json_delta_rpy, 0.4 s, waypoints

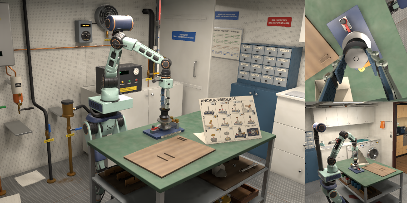R 478 148 1066, 0 -1 -100, -96 27 -1, 51. Base. Camera 1873 -1194 1640, -72 64 -28, 66 75 3

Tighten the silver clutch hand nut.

{"arm": {"position": {"x": -2.0, "y": 3.0, "z": 0.0}, "rotation": {"roll": 0.0, "pitch": 0.0, "yaw": -0.3}, "grip": 0.48}}
